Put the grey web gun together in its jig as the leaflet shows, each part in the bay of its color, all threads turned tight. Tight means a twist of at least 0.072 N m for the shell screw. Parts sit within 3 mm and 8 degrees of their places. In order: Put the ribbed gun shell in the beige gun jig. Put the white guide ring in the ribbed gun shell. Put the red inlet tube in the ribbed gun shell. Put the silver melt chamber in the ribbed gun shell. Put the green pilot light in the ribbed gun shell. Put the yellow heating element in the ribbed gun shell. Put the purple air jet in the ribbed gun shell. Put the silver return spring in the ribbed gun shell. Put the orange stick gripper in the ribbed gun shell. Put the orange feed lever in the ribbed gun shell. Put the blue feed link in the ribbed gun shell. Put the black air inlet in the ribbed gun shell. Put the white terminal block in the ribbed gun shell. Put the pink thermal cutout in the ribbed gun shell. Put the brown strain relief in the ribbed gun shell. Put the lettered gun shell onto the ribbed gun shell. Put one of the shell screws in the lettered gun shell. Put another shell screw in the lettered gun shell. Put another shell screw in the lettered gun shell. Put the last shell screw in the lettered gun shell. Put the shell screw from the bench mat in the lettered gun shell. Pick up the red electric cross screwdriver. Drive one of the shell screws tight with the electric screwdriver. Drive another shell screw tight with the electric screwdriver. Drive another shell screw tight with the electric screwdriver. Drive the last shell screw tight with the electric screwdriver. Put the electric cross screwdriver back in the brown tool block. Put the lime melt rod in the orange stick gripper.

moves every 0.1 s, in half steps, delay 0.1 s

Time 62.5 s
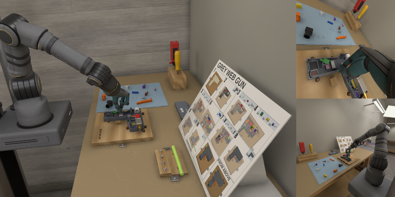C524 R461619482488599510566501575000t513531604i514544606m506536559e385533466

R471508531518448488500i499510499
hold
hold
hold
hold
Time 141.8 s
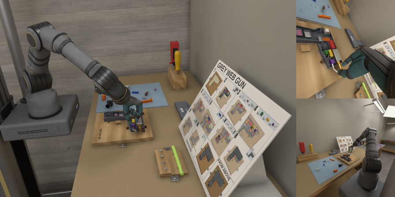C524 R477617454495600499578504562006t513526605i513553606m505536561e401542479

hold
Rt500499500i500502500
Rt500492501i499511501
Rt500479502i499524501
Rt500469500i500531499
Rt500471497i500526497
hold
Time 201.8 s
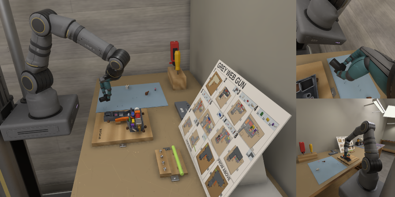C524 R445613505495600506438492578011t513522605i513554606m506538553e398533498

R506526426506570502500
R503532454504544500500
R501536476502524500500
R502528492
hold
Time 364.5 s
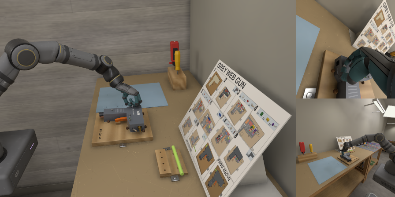C524 R474624495505600498591495458001t515529590i515549592m505537562e392551455

R500500498t500499499i500499499
Rm500500499
Rt500500499m500500498
Rt500502500i500498500
R500498498504500498500m500500498
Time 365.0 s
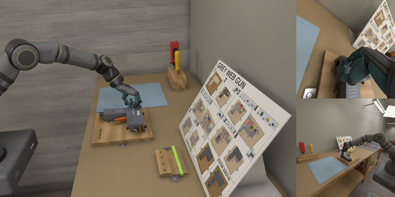C524 R474624495505600498591495458002t515528590i515548591m505537561e392551455

R500496496512500494500
R500496494522500489500
R500496494530500485500
R498496494536500485500t500502499
R498498496536500485500
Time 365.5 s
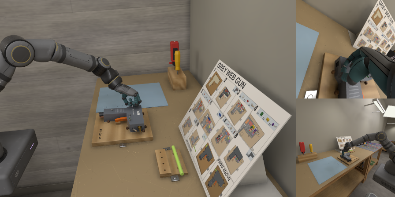C524 R474624495510599508590494458001t515529590i515547592m505537559e390547452

R498498496530500487500
hold
hold
hold
hold
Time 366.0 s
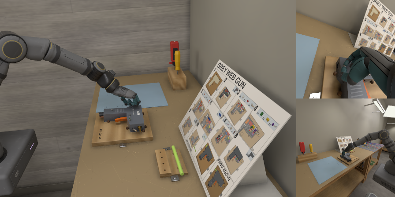C524 R474623495518595526590495457000t514529590i515547592m505537559e386543449

R498498498504500498500
R498496498508500498500
R496496498510500496500
R496498498510500496500
R496500498510500496500
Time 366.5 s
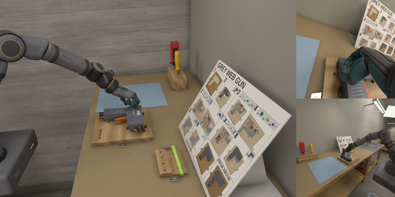C524 R473623495519594529590495457000t514529590i515547592m505537559e386542449

R498502496512500496500
R500500496512500496500
R500500496510500496500
R500500498508500496500
hold
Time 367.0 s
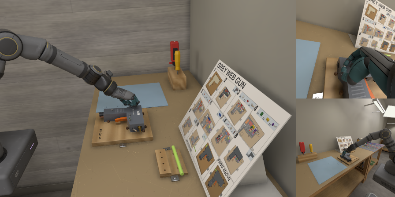C524 R473623495522591536590495456000t514529590i515547592m505537559e384541449

hold
hold
hold
R502498498512500494500e486496512
R502498496524500487500
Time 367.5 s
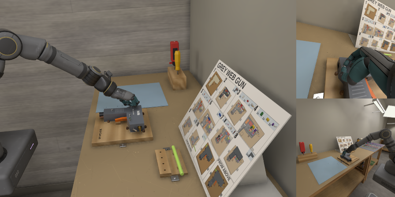C524 R473623495523590538590495456000t514529590i515547592m505537559e383541449

R500500494532500485500e475494521
R496502492534500487500
R496504490536500487500
R498502492538500485500
R498500496538498483500
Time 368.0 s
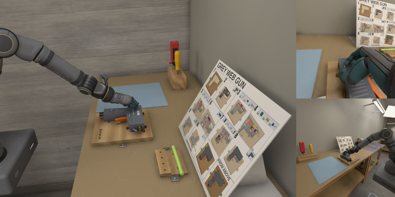C524 R473623494531578554589495455000t514529590i515547592m505537559e381540450

R498498500538498483500t501501500i500498499
R498498502530498487500
hold
R500498500
Rt500502500
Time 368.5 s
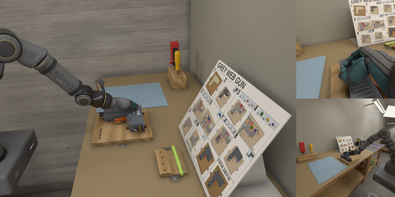C524 R473623495538560570589496454000t515530590i516546591m505537559e387540442

hold
Ri500499500
Ri500500501m500500502
Rt499504500i500497500m500500503
hold
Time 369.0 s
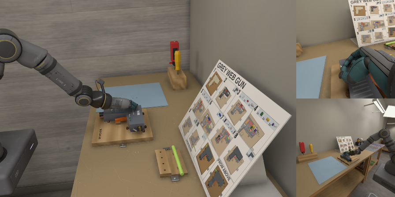C524 R473623495538560570589497455000t515531590i516545592m505537560e387540441

Rt500504500m500500502
R500498498t500501499i500499499
R500494498t500501499i500498499m500500499
R500490498m500500498
R498488494m500500497
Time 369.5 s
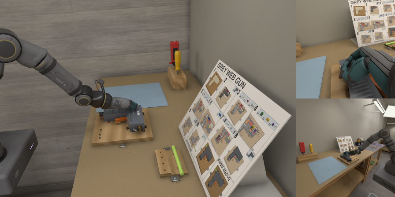C524 R473622495538560570589497455000t514534590i516543591m505537561e387540441

R498488490
R496490486
R494492484
R494494486
R496494488
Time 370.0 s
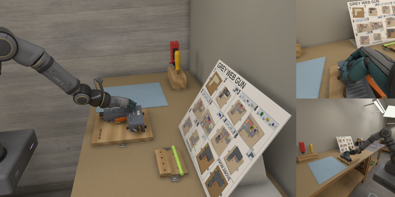C524 R472620493538560570589497454000t514533590i516543591m505537559e385539440

R498498492
hold
hold
hold
R500476498496498502500
R502458498490494504500t501498500i500503500m500500501
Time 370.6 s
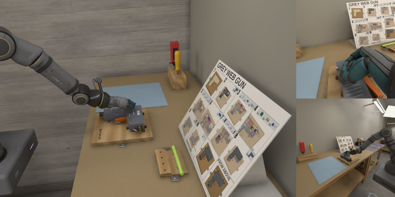C524 R471620491538560570589497455000t514533590i516543591m505537559e385538439

R504456500474486509500t500493501i499509500m500500502
R504472500458480513500t500491500i499511500
R504488502450474517500m500500502
R502490506452474515500
R502488508456474511500
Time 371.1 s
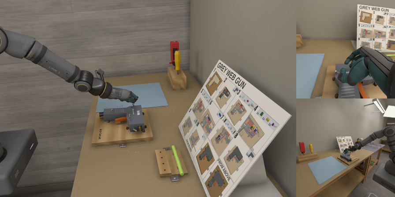C524 R472615491525578557594495466007t514525590i515554591m505537561e378535442

R502484508458476505500
R504484504456478503500e466528573
R504488502446474504500e474534569
R504490504432468502500e480542567
R502492504432468500500
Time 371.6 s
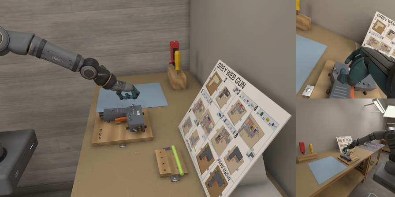C524 R472613492512594531599492487009t514524590i515554592m506537562e370540460

R500492504442472498500
R500496500462482497500
R502498500
hold
hold
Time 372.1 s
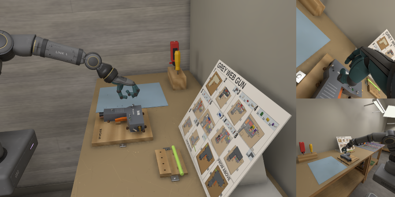C524 R472613492510599501599490505009t514524590i515554592m506537562e368546468

hold
R500498498
R500490498e498492502
R500476498e498476502
R500458498e500460502
R500444498e500448500
R500440498e500444498
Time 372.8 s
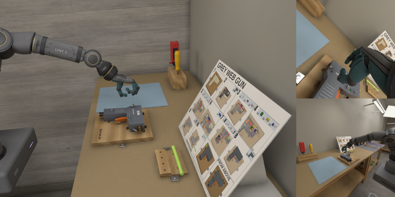C524 R472609492510599501599490505009t514524590i515554592m506537562e368543469

R502444498e500446500
R502460498e502456502
Re502474502
hold
hold
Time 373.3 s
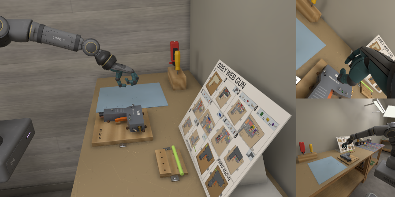C524 R472599492510599501599490505009t514524590i515554592m505537562e368533469

hold
R500498496
hold
B500501500
R500500494 B501502500
R500500492 B501502500
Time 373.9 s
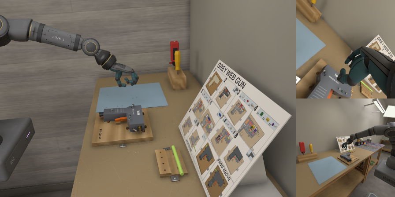C524 R472599492510599501599490505009t514524590i515554592m506537562e368533469

R500500492 B501503500
R498498490 B501503500
R498498490 B501504500
R498498488 B502504500
R498498486 B502505500
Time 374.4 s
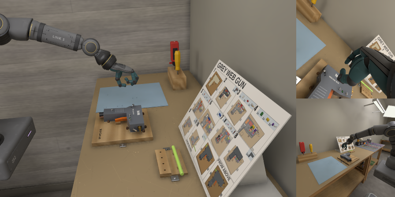C524 R471599492510599501599490505009t514524590i515554592m505537562e368532470

R498500484 B502505500
R497500482 B502506500
R497498482 B502506500
R497498480 B503506500
R495500478 B503507500
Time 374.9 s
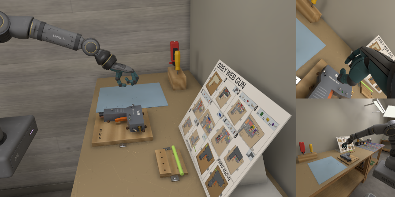C524 R472599492510599501599490505009t514524590i515554592m506537562e368530471

R495500476 B503508500
R495500478 B503508500
R495498476 B503509500
R495498474 B504509500
R493498472 B504509500
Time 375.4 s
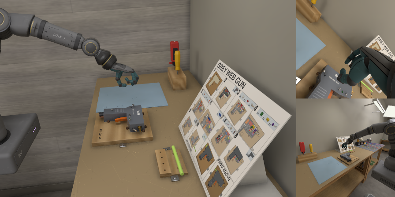C524 R472599492510599501599490505009t514524590i515554592m505537562e369528473

R493500472 B504510500
R493500468 B504511500
R493500470 B504511500
R495500468 B504511500
R493498466 B504511500
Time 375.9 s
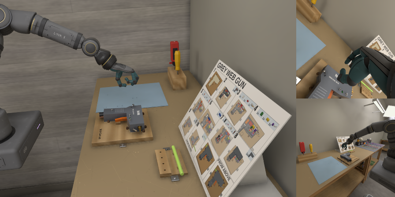C524 R472599492510599501599490505009t514524590i515554592m506537562e370525475

R493498466 B505512500
R493498466 B505513500
R493500464 B505513500
R491500464 B505513500
R491500462 B505513500
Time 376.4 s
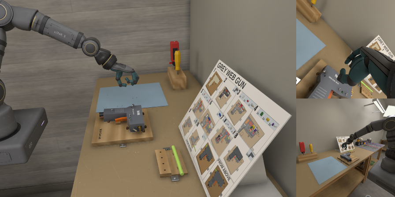C524 R472599492510599501599490505009t514524590i515554592m506537562e371522477

R491500462 B505514500
R491500460 B505514500
R491500460 B506514500
R493498458 B506514500
R493500458 B506515501
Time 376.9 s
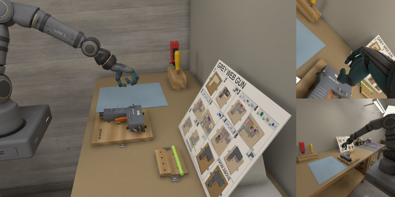C524 R472599492510599501599490505009t514524590i515554592m505537562e372520479

R491500458 B506516501
R489500458 B506516500
R491500456 B506515500
R491498456 B506515500
R491498456 B506516500
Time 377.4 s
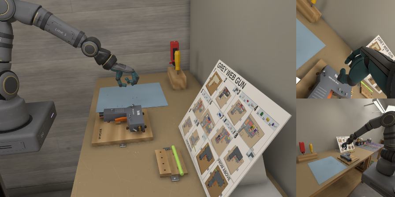C524 R472599492510599501599490506009t514524590i515554592m505537562e373517481

R491500456 B506517500
R489500454 B506517500
R489500454 B507516500
R489500454 B507516500
R491500452 B506517500
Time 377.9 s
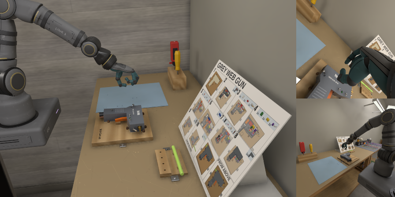C524 R472599492510599501599490506009t514524590i515554592m506537562e374515483

R491500454 B506517500
R489500454 B507517500
R491500452 B507517500
R491500452 B506517500
R489500454 B506517500
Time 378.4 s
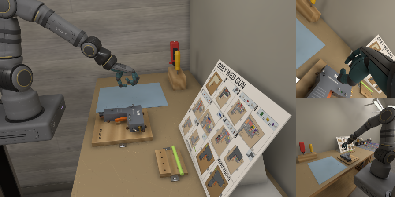C524 R472599491510599501599490506009t514524590i515554592m506537562e375514485

R489500454 B507517500
R489500454 B507517500
R491500454e487500466 B507517500
R489498452e487502464 B506517500
R491500454e489502464 B506516500
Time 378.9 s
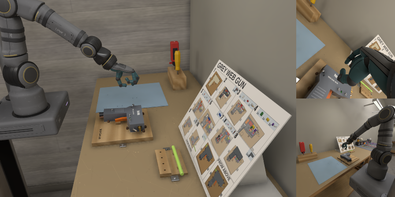C524 R472599491510599501599490505009t514524590i515554592m505537562e375513488

R489500454 B506516500
R491500454 B507517500
R491500454 B507517500
R491500454 B506517500
R489500454 B506516500
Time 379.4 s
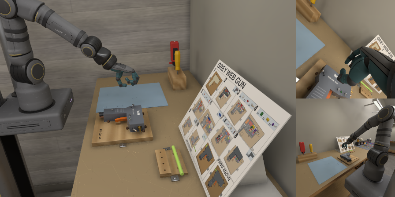C524 R472599491510599501599490506009t514524590i515554592m505537562e375514490

R489500456 B506516500
R491500456 B506516500
R491500456 B506516500
R491500458 B506515500
R491500458 B506515500
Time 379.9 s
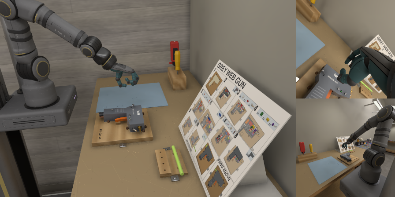C524 R472599491510599501599490506009t514524590i515554592m505537562e375515492

R491500458 B506515500
R491500460 B506515501
R491500460 B506515501
R491500460 B506514500
R491500462 B505514500
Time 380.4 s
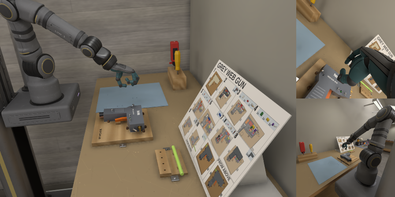C524 R472599491510599501599490506009t514524590i515554592m506537562e374516495

R493500462 B505514500
R491500464 B505514500
R493500464 B505513500
R493500464 B505512500
R493500466 B505512500
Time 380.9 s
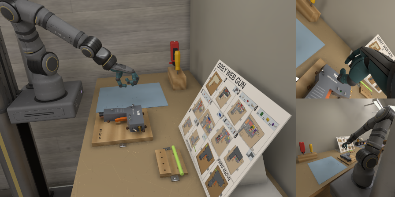C524 R472599490510599501599490506009t514524590i515554592m505537562e374518499

R493500468 B505512500
R493500470 B504512500
R493500470 B504511500
R493500470 B504510500
R495500472 B504510500
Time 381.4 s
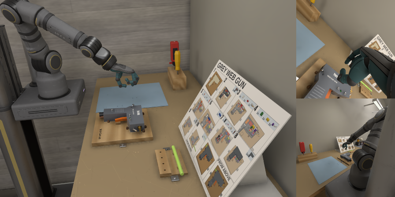C524 R472599490510599501599490506009t514524590i515554592m506537562e374520502

R495500472 B504510500
R495500474 B504510500
R495500476 B504509500
R495500476 B503508500
R495500478 B503508500
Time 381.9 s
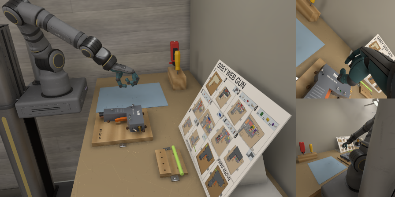C524 R472599490510599501599490506009t514524590i515554592m506537562e374521504

R495500478 B503508500
R497500482 B503507500
R497500482 B502506500
R497500482 B502506500
R496500484 B502506500
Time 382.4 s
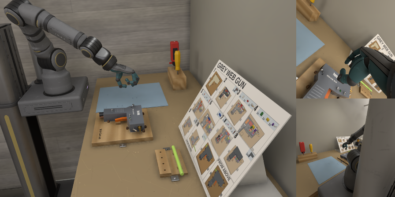C524 R472599489510599501599490506009t514524590i515554592m506537562e374522506

R498500486 B502505500
R498500488 B502504500
R498500488 B502504500
R500500490 B501504500
R500500492 B501503500
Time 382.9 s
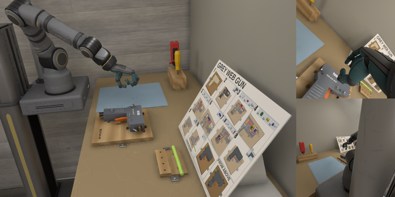C524 R472599489510599501599490506009t514524590i515554592m506537562e374523508

R500498494 B501502500
R500500494 B501502500
hold
R500500498
hold
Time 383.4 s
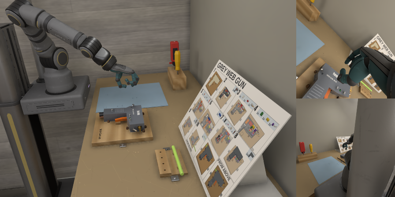C524 R472599489510599501599490506009t514524590i515554592m505537562e374524508

hold
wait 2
R500498502498500502500
R498492506496500504500e500492512
R494484512492502510500e501486524
R489476518486504516500e503478538
